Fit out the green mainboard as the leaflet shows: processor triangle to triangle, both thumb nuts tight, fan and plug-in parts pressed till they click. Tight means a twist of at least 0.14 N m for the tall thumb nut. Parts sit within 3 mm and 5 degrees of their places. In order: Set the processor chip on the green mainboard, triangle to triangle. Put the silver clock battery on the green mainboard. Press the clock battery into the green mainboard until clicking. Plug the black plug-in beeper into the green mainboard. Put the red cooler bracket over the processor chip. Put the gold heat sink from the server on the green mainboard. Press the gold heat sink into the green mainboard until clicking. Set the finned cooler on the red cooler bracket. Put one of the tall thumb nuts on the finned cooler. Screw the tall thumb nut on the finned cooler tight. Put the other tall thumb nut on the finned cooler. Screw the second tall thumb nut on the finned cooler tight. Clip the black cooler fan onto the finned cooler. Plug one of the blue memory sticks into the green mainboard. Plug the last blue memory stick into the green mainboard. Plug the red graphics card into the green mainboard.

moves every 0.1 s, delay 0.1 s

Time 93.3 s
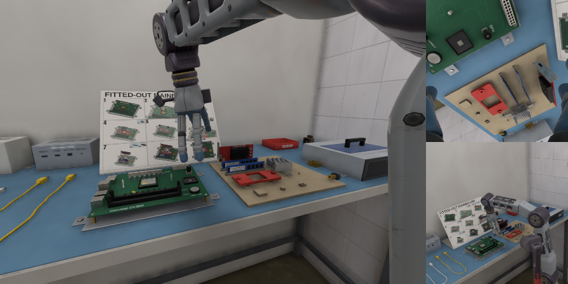C512 R492525361509597525519474595126t518418642i518582642m482583641r482417642e537479263 E481512

R538503497515527525500t500501501i500497502m500496502r500504502
R538503496515527525500t500501502
R538503496514527526500t500501500i500496502m500495502r500505502
R539504496514526526500t500507502i500487505m500487505r500513505
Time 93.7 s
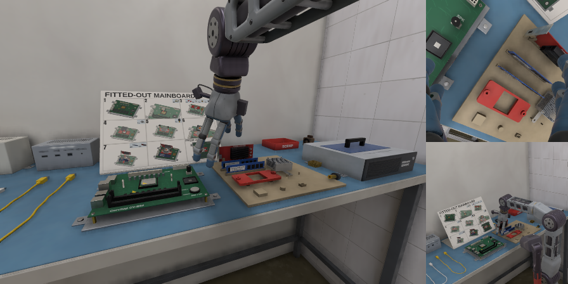C512 R507526361489589544562472573126t518420644i518579644m482579644r482422644e545481241 E481512

R539506497514525527500t500502500i500498500m500499500r500502500
R538508496514524528500i500503499m500503499r500497499
R533514497512521524500i500507497r500493497
R524523498509515517500t500499500
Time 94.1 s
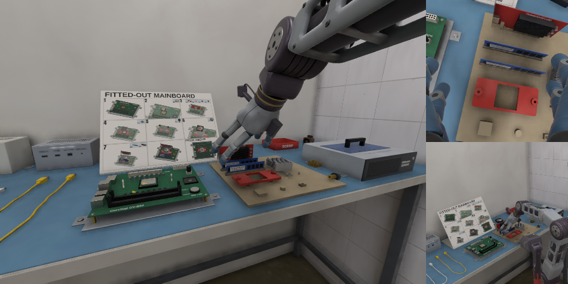C512 R522528360476572565590492542126t518423644i518576646m482576645r482425645e539486223 E481512

R513524499505508509500
R505514500
R501503500
hold
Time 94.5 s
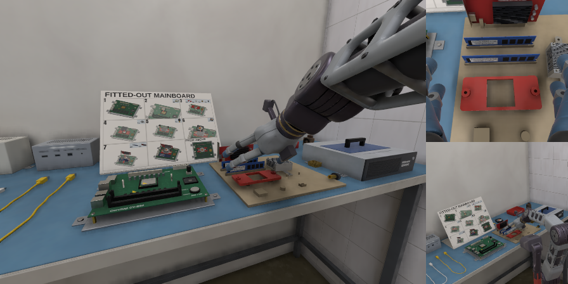C512 R527535360475565572595500532126t518422644i518578644m482578645r482422644e537487220 E481512

hold
R502510500
R503520500
R503523500
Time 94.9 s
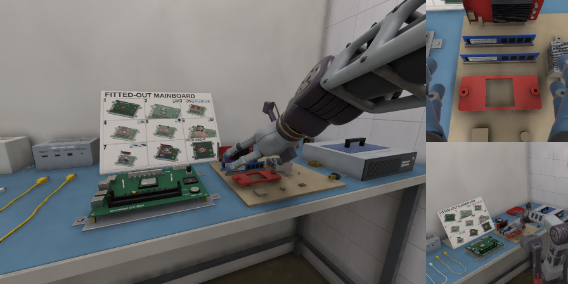C512 R528539360475565572595500533126t518422644i518578644m482578645r482422644e536487221 E481512

R501517500
R500509499
hold
R500501500
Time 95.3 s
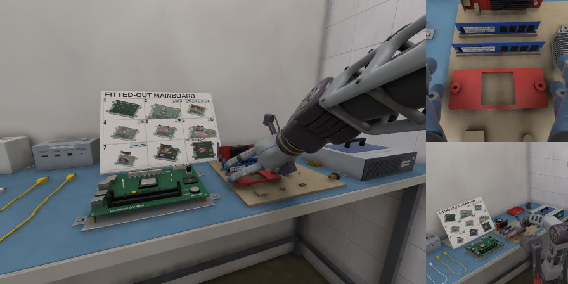C512 R528543360475565572595500532126t518422644i518578644m482578645r482422644e536486221 E481512

hold
hold
Rm500494501r500508502
Rm500491502r500511503
Rm500491502r500511503
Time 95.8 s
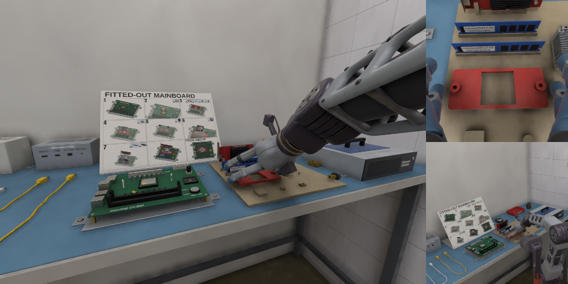C512 R528543360475565572595500533126t518422644i518578644m482574645r482426645e536486222 E481512

Rm500491502r500510502
Rm500488502r500511502
Rm500487503r500512502
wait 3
R500486500
